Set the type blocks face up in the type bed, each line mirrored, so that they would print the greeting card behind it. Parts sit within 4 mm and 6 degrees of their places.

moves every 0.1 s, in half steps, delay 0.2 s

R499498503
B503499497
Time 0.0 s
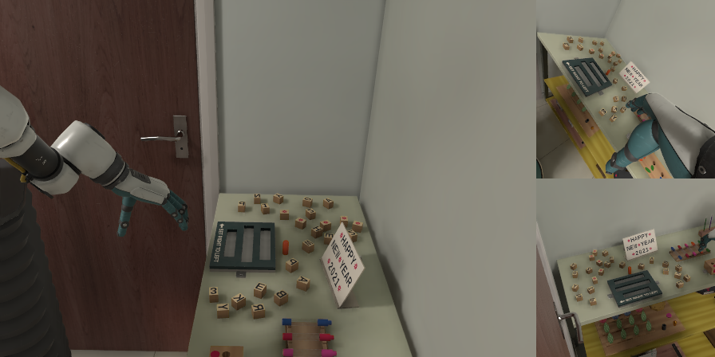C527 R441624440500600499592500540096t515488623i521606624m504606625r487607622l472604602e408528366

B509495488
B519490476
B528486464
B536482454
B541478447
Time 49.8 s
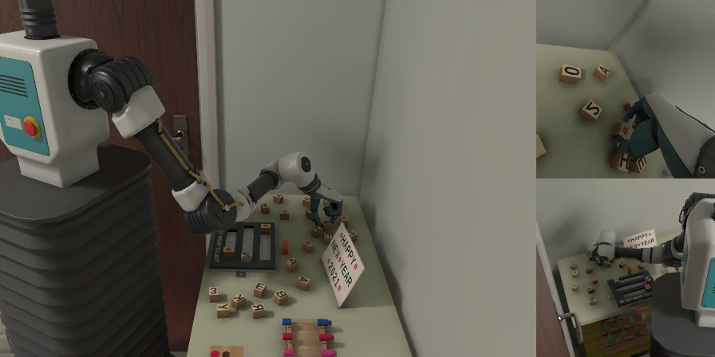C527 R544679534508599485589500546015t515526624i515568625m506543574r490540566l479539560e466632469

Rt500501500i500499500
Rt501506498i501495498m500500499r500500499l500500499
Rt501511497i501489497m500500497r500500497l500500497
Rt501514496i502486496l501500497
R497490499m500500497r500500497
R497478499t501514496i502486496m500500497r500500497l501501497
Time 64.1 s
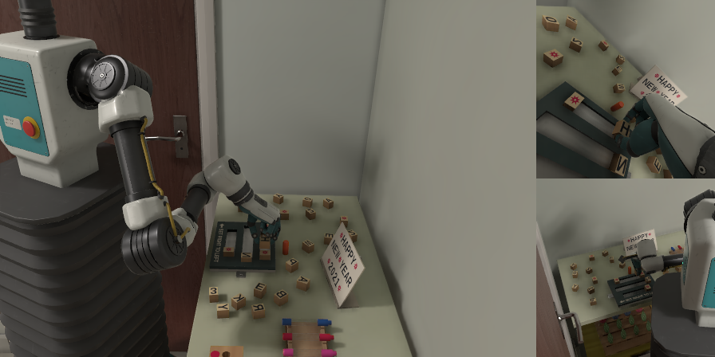C527 R499672497500600491600500500011t515529624i515566625m506545563r490543556l478542551e445626426

R499508503
R500508504
R500508504
R499506503
R499506503
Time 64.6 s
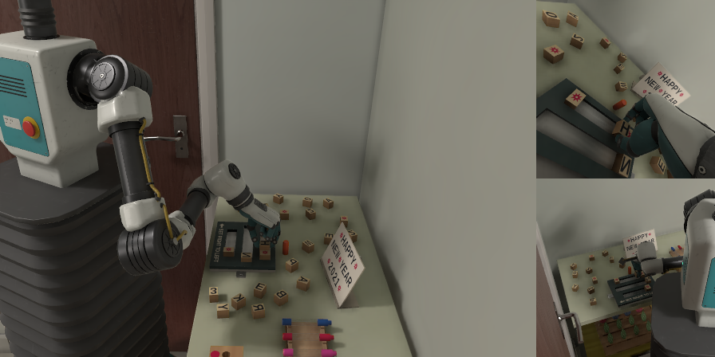C527 R499675497500600491600500500011t515529624i515566625m506545563r490543556l478542551e443627427

R498508501
R498508501
R498508501
R498506501
hold
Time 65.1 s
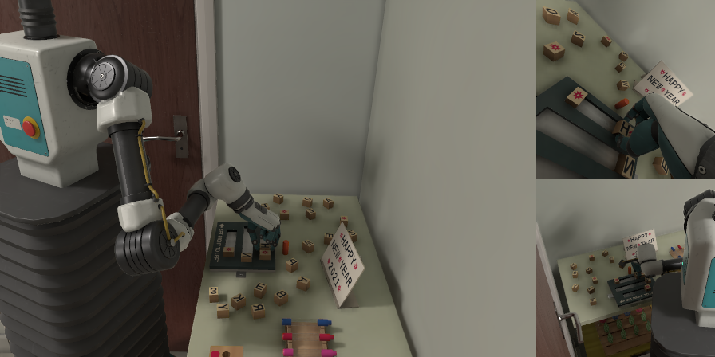C527 R499677497500600491600500500011t515529624i515566625m506545563r490543556l478542551e441627427

hold
Rt500510497i502489497
Rt500503499i501496499
Rt500499500i500501500
Rt500497500i500503500
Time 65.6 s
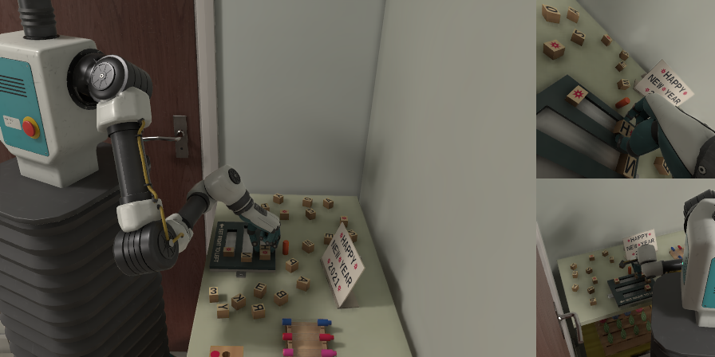C527 R499677497500600491600500500012t515529624i515566625m506545563r490543556l478542551e441627427

R499500503t500495500i500505500
Rt500496500
hold
Rt500498500i499503500
R499498503t500498500
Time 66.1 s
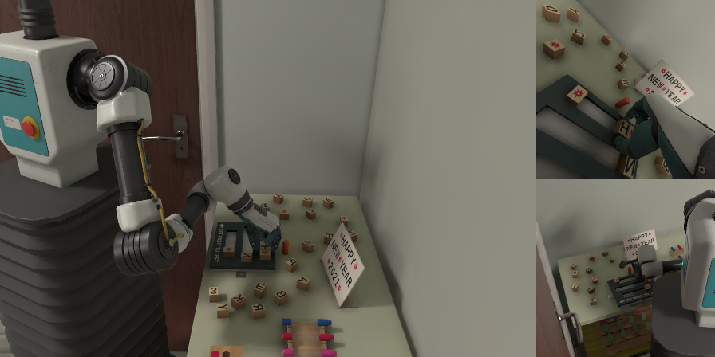C527 R499677497500600491600500500018t515524624i515570625m506545563r490543556l478542551e441627427

R499492503i499503500
R501480504500498500500i500503501
R508462510500492500500i500500501m500499503r500499502l500499501
R520450518500484500500t500499500i501499500m500500506r500497503l500498505
R546458536500468500500m500500506r500498506l500499504
R573474554500448500500m500500506r500499504l501498504
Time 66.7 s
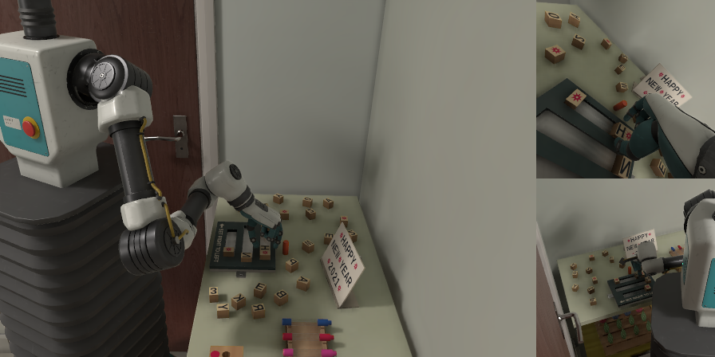C527 R500672498500600491600500505021t515523624i514573626m506544566r490541558l478541552e448623425

R590490565500436500500m500499505r500500503l501499504
R594494569500432500500t500499501m500499504r500500502l501499504
R592496568502434499500m500500502r500500502
R586496566502438499500m500500502r500500502
R575496558502446499500r500500502l500500501
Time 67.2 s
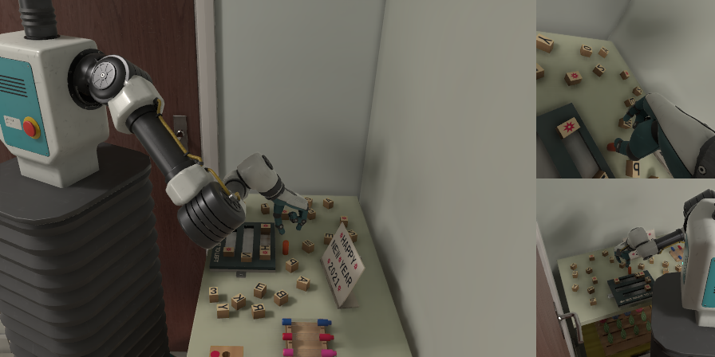C527 R521669512504600492585501552021t515521624i515572625m506543573r490540563l479539558e477603427

R566496550501452497500r500500502
R556498541501460497500r500500502
R553498538502462499500
R547498536502466499500
R545496535501468497500
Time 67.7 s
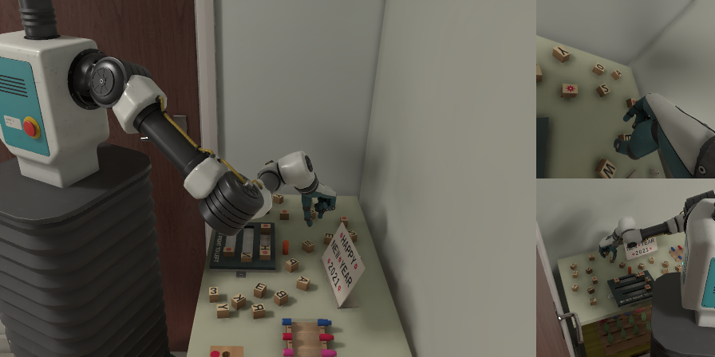C527 R537669524506600494559501581022t515521625i515572625m506543574r490540566l479539559e482607437

R542498533501468497500
R544498533499468498500
R544498533500466500500
R544498533500466500500
R544496533499468498500
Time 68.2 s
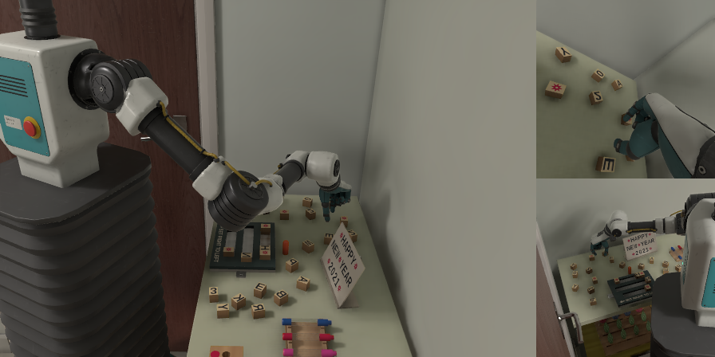C527 R548669531508600497535500593022t515521625i515572625m506543574r490540566l479539559e484612450

R542498531499470498500
R534502528499472498500
R525504523499478498500
R516506513499484498500
R507504508
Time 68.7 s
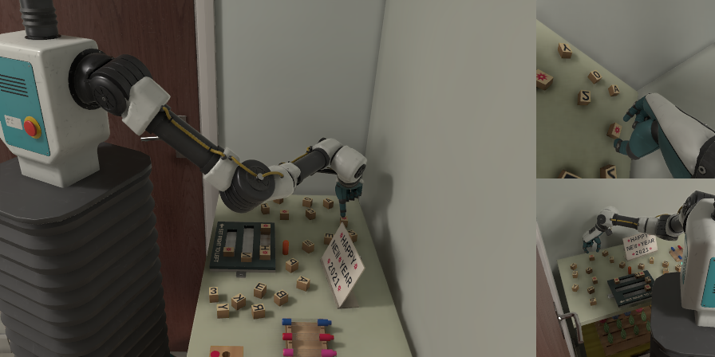C527 R558670539508600499512500599022t515521625i515572625m506543574r490540566l479539559e488614470

R503500501500496500500
hold
R497496499
hold
hold
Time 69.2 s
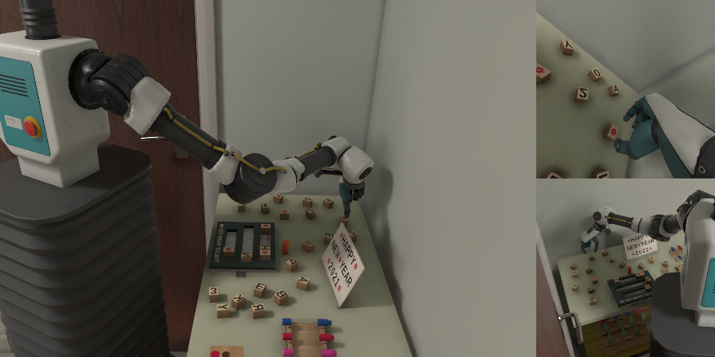C527 R559671540508600499508500600022t515521625i515572625m506543574r490540566l479539559e488613474

hold
hold
R495494498
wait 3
R496502501
R496510501
R494518502500498500500
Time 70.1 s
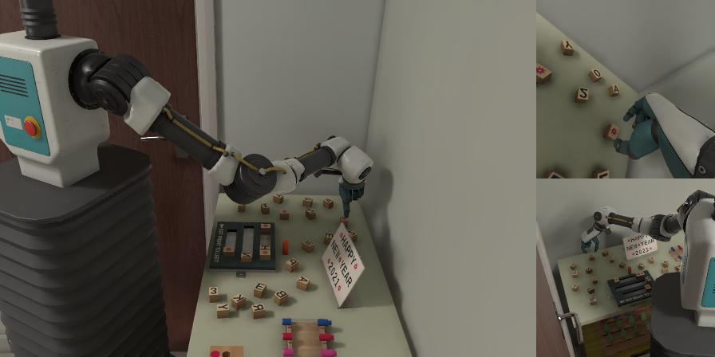C527 R559671539508600499508500600022t515521625i515572625m506543574r490540566l479539559e488613474

R494522502
R496524500
R497524499
R497520499
R496514500
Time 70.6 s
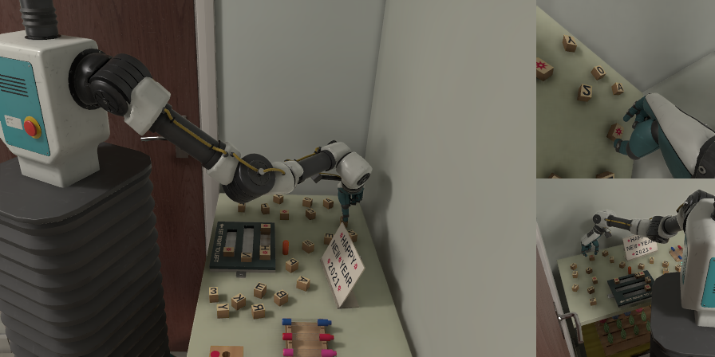C527 R559676540508600499507500600022t515521625i515572625m506543574r490540566l479539559e487614477

hold
hold
hold
Rt500506500i500497501
hold
Rt500506499i500496500
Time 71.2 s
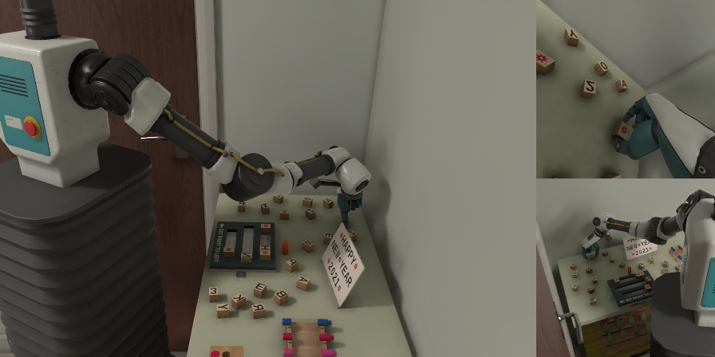C527 R559679540508600499507500600021t515521625i515572625m506543574r490540566l479539559e487615478

Rt500506500i500493500
Rt500505500i500493500
Rt500499500i500499500
Rt501505498i501494498m500500499r500500499
Rt501511496i501489496m500500497r500500497l501500498
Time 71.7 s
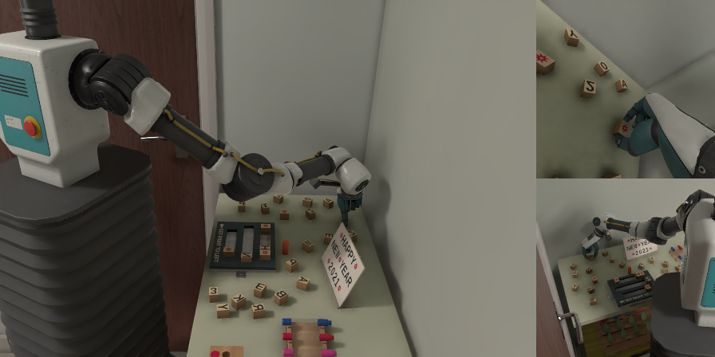C527 R559679540508600499507500600012t515528625i515567626m507543574r490540566l479539559e487615478

R498494501t502515496i502487496
R496488501m500500497r500500497l501501497
R496478500t501515496i502487496m500500497r500500497l501500497
R488460496499496498500t501514496m500500497r500500497
R478446493501488497500m500500497r500500497l500500498
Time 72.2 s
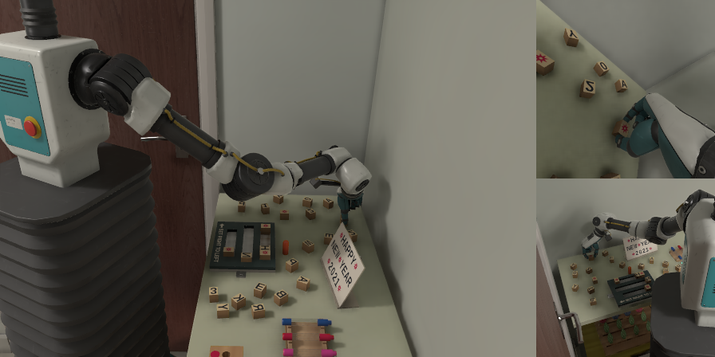C527 R559679540508600499507500600011t515529624i516566625m507543571r490540563l479539557e487614478

R450442487502474499500
R424448479500458500500m500500497r500500497l500500498
R399464476500444500500
R388480474501438502500m500500497r500501498l500501498
R383494473501436502500
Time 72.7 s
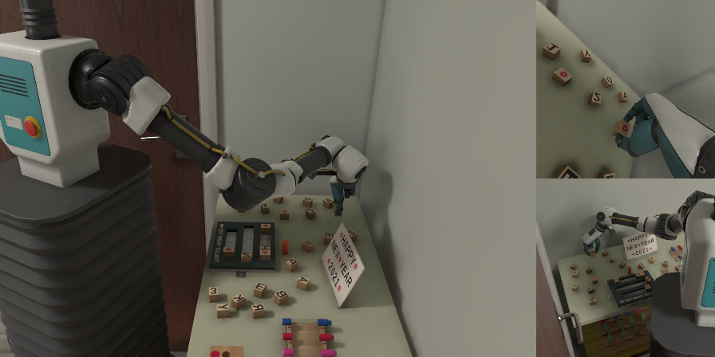C527 R549668537510600501487500599011t515529624i515566625m507544567r491540559l479539554e488611461

R383496473501434502500m500501498r499501499l500501499
R384498475500434500500
R381496474501434502500m500501498r499501499l500501499
R383498473499434503500
R384496475499434503500
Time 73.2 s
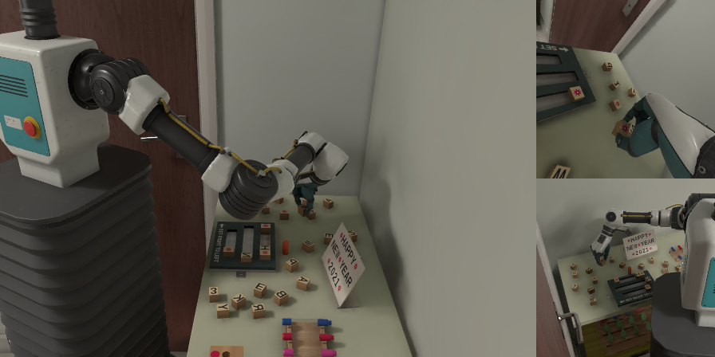C527 R521667531508600506438500579011t515529624i515566625m507544564r490541557l479540552e488605447

R384498475500434500500r500502499
R384498475500436500500
R388498475500436500500
R394498480501440502500
R410502482501450502500
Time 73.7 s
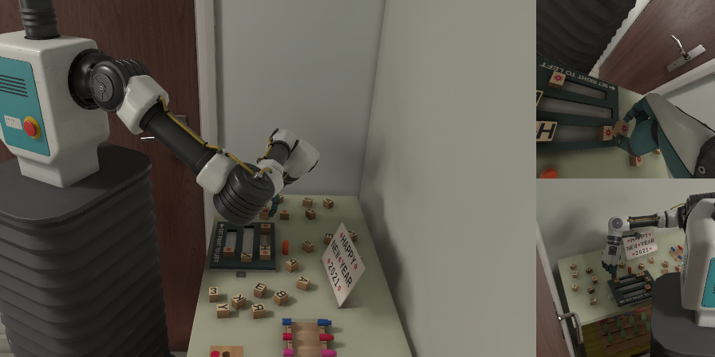C527 R493667525504600508406501535011t515529624i515566625m507545562r490543556l478541551e485607443

R427508487498460501500
R454512491498474501500
R473514497498486501500
R489508500500494500500
hold
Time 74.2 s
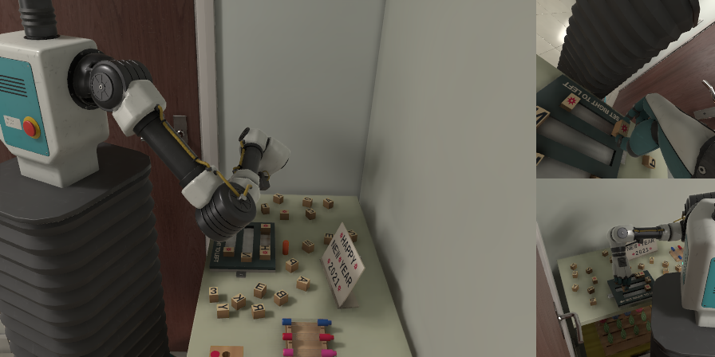C527 R476669521500600509400500501011t515529624i515566625m507545562r490543556l478541551e476619445

hold
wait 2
R499498503
R501500504
hold
hold
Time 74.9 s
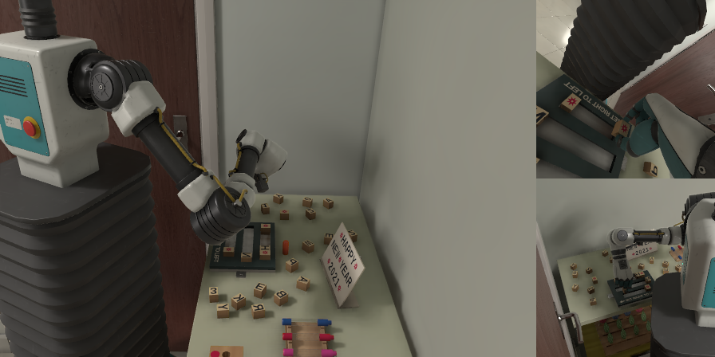C527 R475670521500600509400500500011t515529624i515566625m507545562r490543556l478541551e475620446

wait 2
R499498498499500503500
R500500496500498504500
R500504496500498504500
R499508498
R496510501
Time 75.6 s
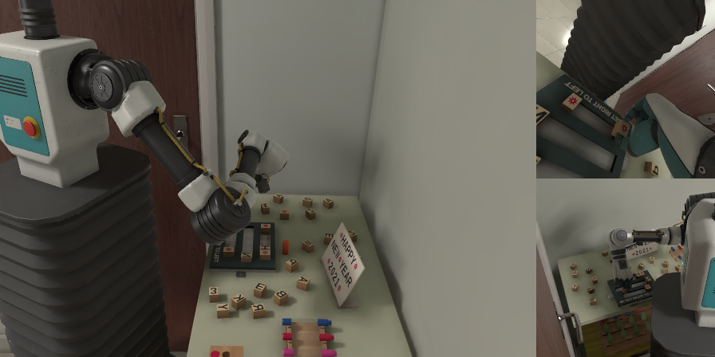C527 R476670520498600509400498499011t515529624i515566625m507545562r490543556l478541551e475619446

R496510501
R498510501
R500510500
R498510501
R499508503
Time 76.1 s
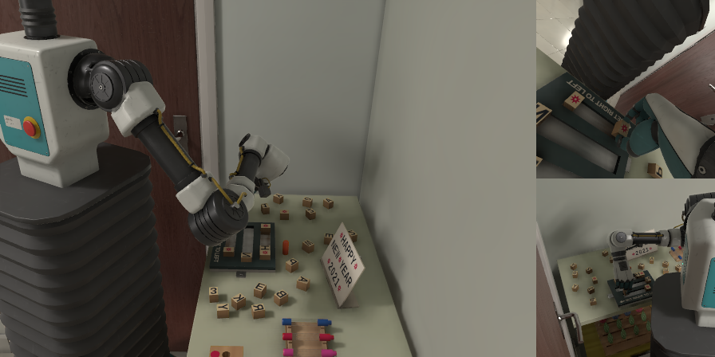C527 R476673520497600509400497499011t515529624i515566625m507545562r490543556l478541551e473622446

R499506503
R499506503
R499506503
R497508503
R497508503
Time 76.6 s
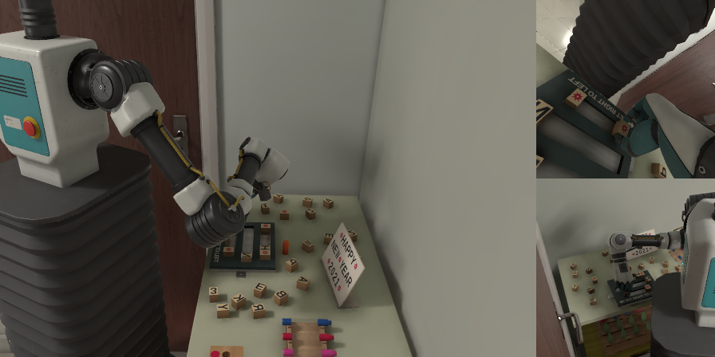C527 R476675520497600509400497499011t515529624i515566625m507545562r490543556l478541551e471624448

R497508503
hold
hold
Rt500514496
hold
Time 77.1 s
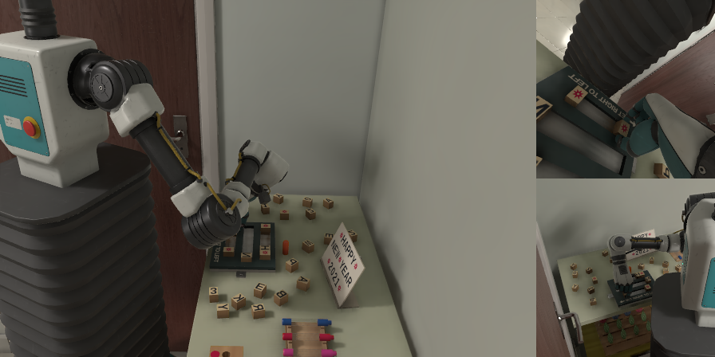C527 R476677520497600509400498499011t515529624i515566625m507545562r490543556l478541551e470625448

hold
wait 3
Rt500510498i501490498
R500498500t500503499i500497499
Rt500499500i500501500
Rt500496500i500503500
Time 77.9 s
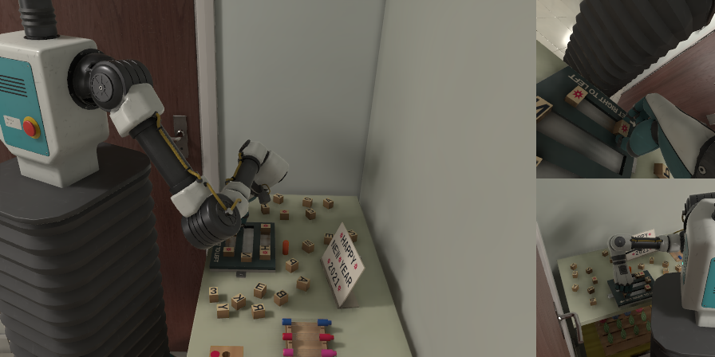C527 R476677520497600509400498499012t515529624i515567625m507545562r490543556l478541551e470625448

Rt500495500i500504500
hold
Ri500501500
hold
R499496503t501498500
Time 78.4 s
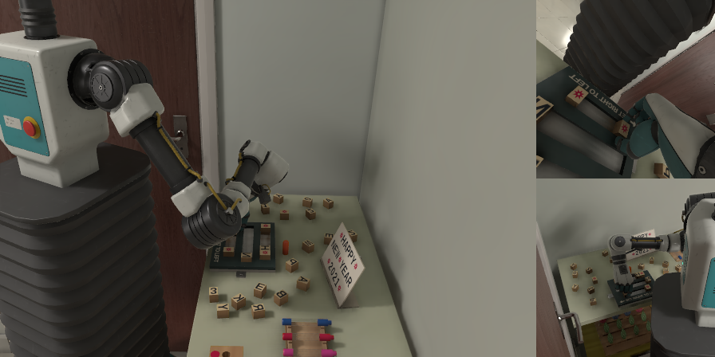C527 R476677520497600509400497499018t514524624i515571625m507545562r490543556l478541551e470625448

R499490503
R499478503m500500501
R503464507500502500500i500501500m500499505r500499502l501498503
R509454518502508499500m500498507r500498506l500498505
R525460544504518499500t500499500m500499509r500498504l500499504
R542474568506526500500r500498506l500500502
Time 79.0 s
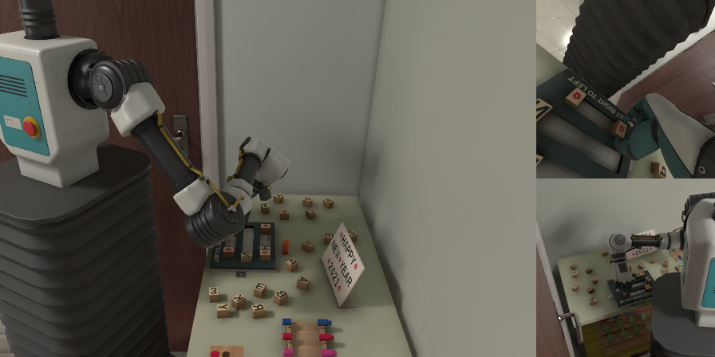C527 R476673521497600509400498500020t515523624i515571625m507544565r490542557l479540552e474621448

R554488587508534499500m499501504r500499505l501500502
R558496592507536497500
R558498594509538497500m500500502
R558498594509538495500r500500501l500500502
R558498594509538495500m500500501r500500501
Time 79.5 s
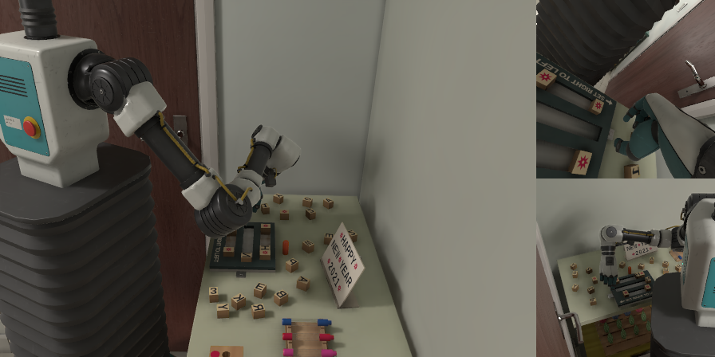C527 R488669538501599514403498524021t515522624i515572625m506544573r490540565l479539557e475625462

R556498594508536493500l500500502
R555498590508536493500
R550498584508534493500
R543500569506528493500
R533502554504522494500
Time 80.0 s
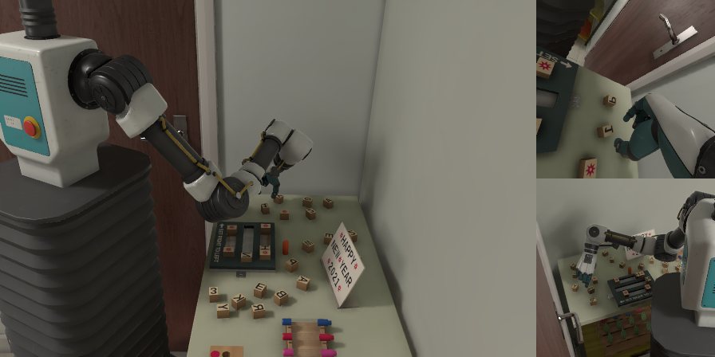C527 R502669561510598519415499552021t515522624i515572625m506543574r490540566l478539559e472628481

R520506535502516495500
R510508520
hold
hold
hold
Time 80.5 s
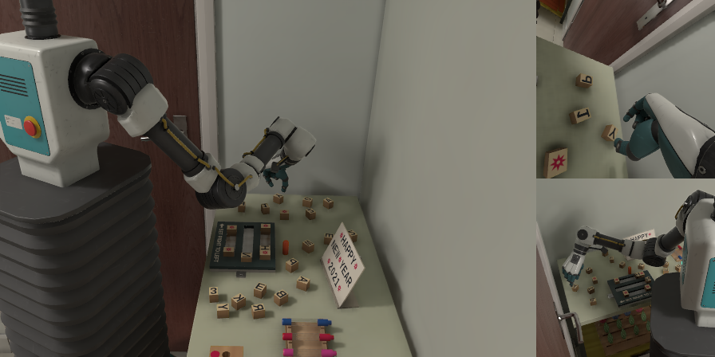C527 R509671571516597519423500564021t515522624i515572625m506543574r490540566l478539559e471628489

hold
hold
hold
R497496497
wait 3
R501502502
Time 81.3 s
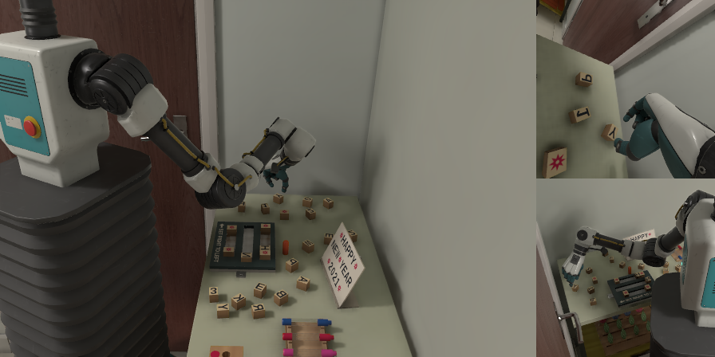C527 R509671571516597520423500563021t515522624i515572625m506543574r490540566l478539559e470628489

R501510504
R501518504
R499524503
R498526501
R498526501
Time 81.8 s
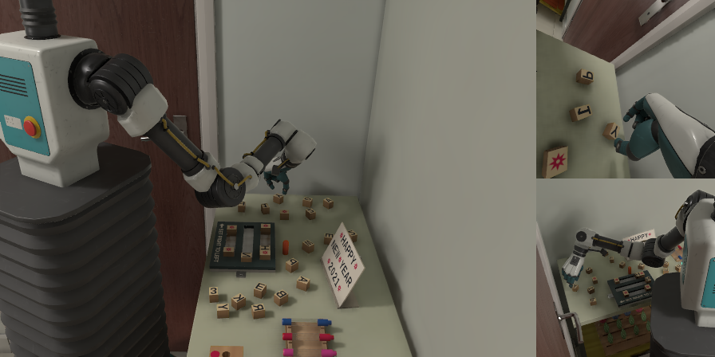C527 R509674572516597520423500563021t515522624i515572625m506543574r490540566l478539559e470628490

R498520501
R497512499
R497504499
hold
hold
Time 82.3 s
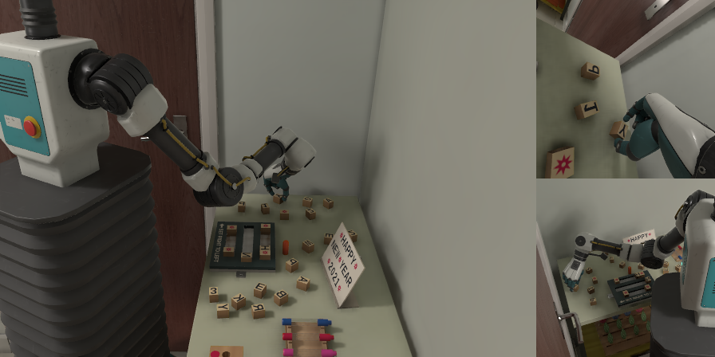C527 R509679572516597520423500563021t515522624i515572625m506543574r490540566l478539559e469629491

hold
Rt500504500i500495500
hold
Ri500495500
Rt500503501i500495500
Ri500495500
Rt500503500i500495500
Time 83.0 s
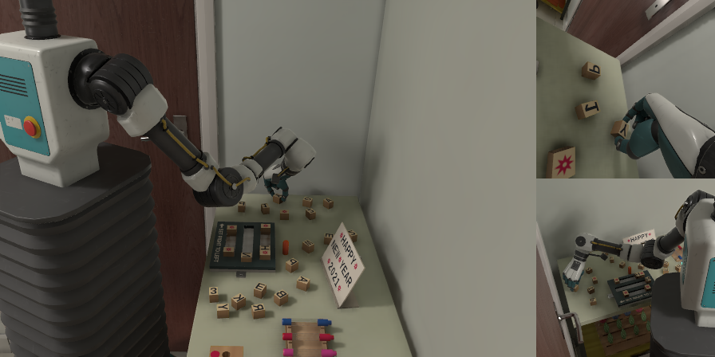C527 R509680572516597520423500563014t515526624i515566626m506543574r490540566l478539559e469629491

Ri500496499
Rt501509497i501492497m500500498r500500498l501500498
Rt501514496i502487496m500500497r500500497
Rt501514496i502487496m500500497l501500497
R498494501t501514496i502487496m500500497r500500497
R497486499m500500497r500500497l501500498
R497476497i502486496m500500497l500500498
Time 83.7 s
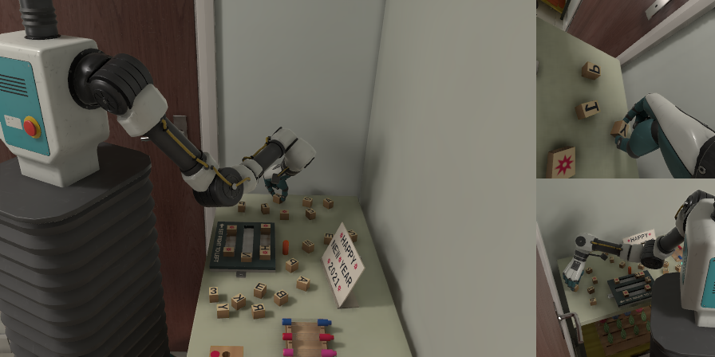C527 R509680572516597520423500563012t515527624i515564625m506544571r490540563l479539557e469629491

R496458489500496500500m500500497r500500497l500500498
R493444477502490499500
R491442446500480500500m500500497r500501497l500501498
R483452415500470500500
R481468392500462500500m500500497r500501498l500501498
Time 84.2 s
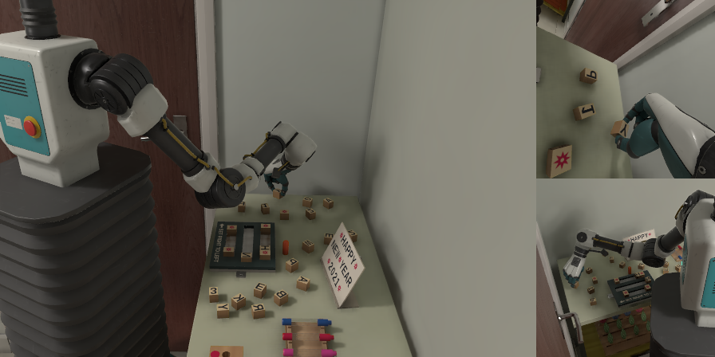C527 R509672569516597521420500560012t515527624i515564625m506544567r490540560l479539554e472628485

R479484380500458500500
R478494378501456502500m500501498r500501498l500501499
R478498378501456502500
R479498382500458500500
R479500386500460500500r499502499l500501499
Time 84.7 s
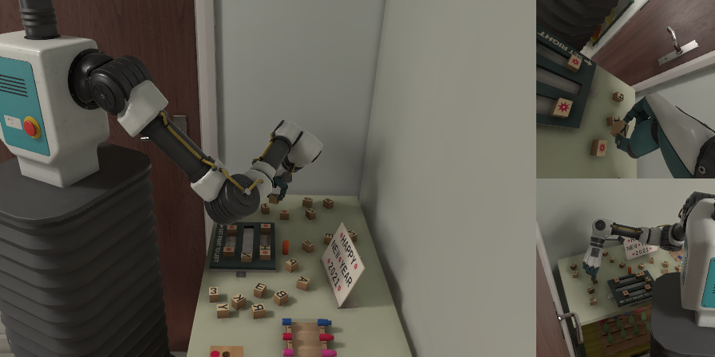C527 R504666543509596525405500532012t515528624i515564625m506544563r490541557l478541552e482618458

R483502402498464501500
R486506422498470501500
R491512452500480500500
R495514474
R497510491
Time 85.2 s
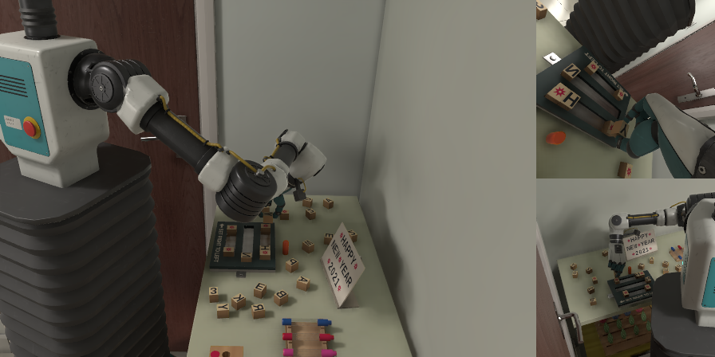C527 R500668520501597526400500503012t515528624i515564625m506545563r490543556l478542551e489601442

R499502496498500501500
hold
hold
hold
hold
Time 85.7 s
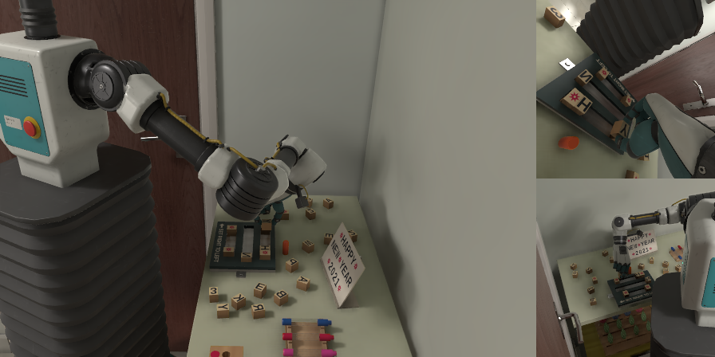C527 R500669517500597526400500501012t515528624i515564625m506545563r490543556l478542551e488601441

hold
R500498504
hold
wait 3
R493498498501498502500
R492500496
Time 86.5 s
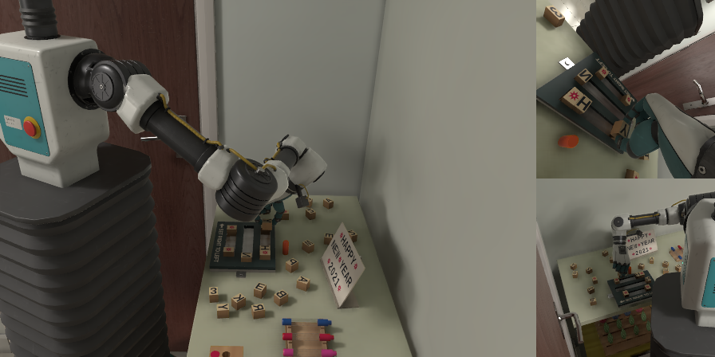C527 R500670518500597526400500501012t515528624i515564625m506545563r490543556l478542551e488602442

R492500496
R497502499
R498504501
R498508501
R498510501
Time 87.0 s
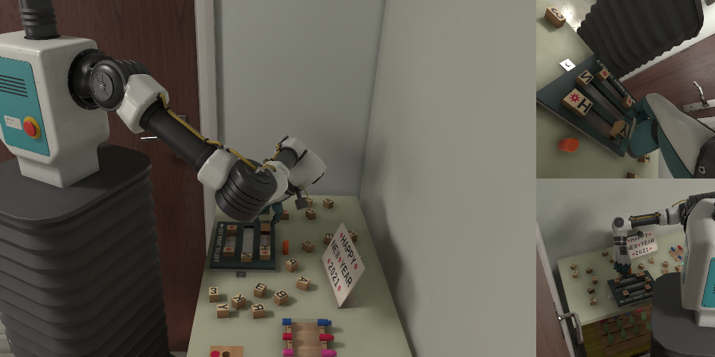C527 R499671517499597526400499500012t515528624i515564625m506545563r490543556l478542551e488602442

R498510501
R498510501
R498510501
R498510501
R499508503
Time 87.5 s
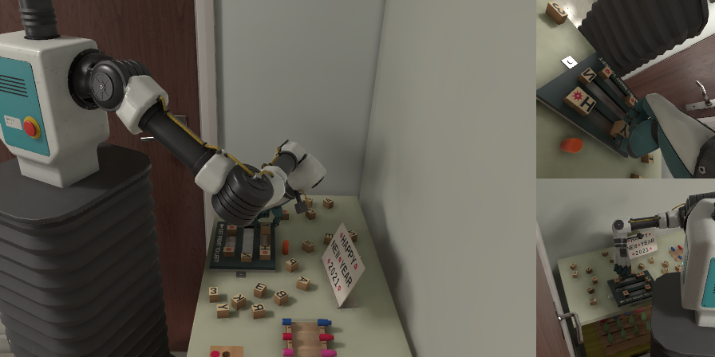C527 R499674517499597526400499500012t515528624i515564625m506545563r490543556l478542551e486606442

R499506503
R499506503
R498508501
R497508503
R497506503
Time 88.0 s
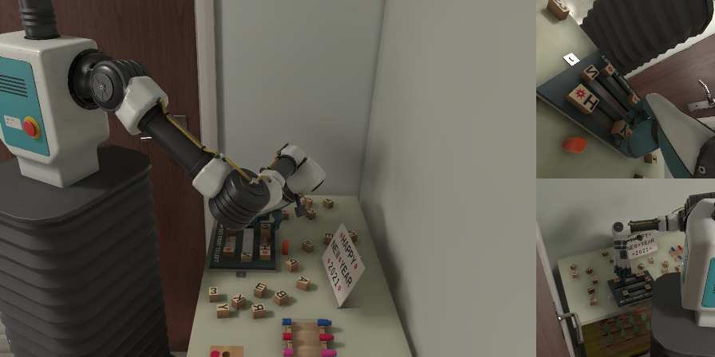C527 R499676517499596526400499500012t515528624i515564625m506545563r490543556l478542551e484609444

R499504503
hold
R498500501
hold
hold
Rt500507499i501492498
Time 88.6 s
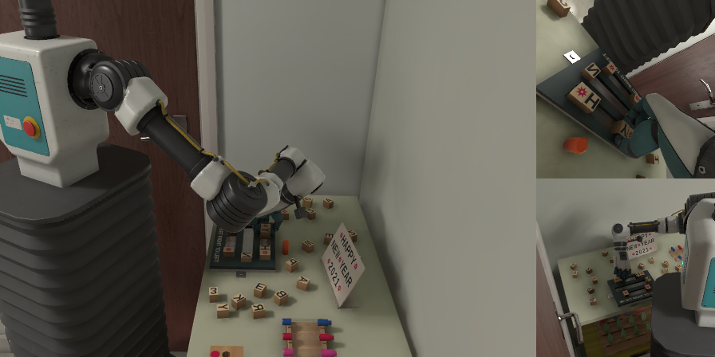C527 R499677518499596526400499500012t515528624i515565625m506545563r490543556l478542551e483610444

Rt500501500i500499500
Rt500498500i500502500
Rt500496500i500504500
Rt500496500i500504500
Ri500504500
Rt501497500
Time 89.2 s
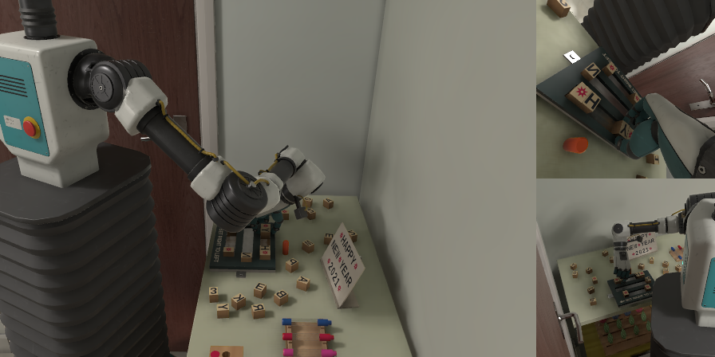C527 R499677518499596526400499500016t514525624i515567625m506545563r490543556l478542551e483610444

Rt501497500i500503500
Ri500503500
hold
R498496501t500501500
R498488501i500502501
R497474503500502500500
